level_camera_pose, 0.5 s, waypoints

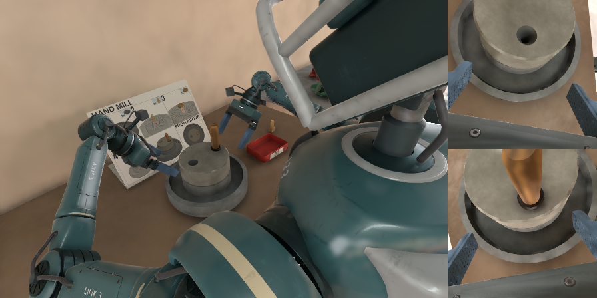R -3 449 677, -51 79 -35, -56 0 83, 110. L -199 433 541, 52 77 36, 57 -1 -82, 110. Base. Camera 624, -3 59 81, 100 6 0
R499612419449579465444500583110 L450608385552577536557499418110 B500500500

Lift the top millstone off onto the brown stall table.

R499613419449578465444500583110 L452614388551579535558499418110
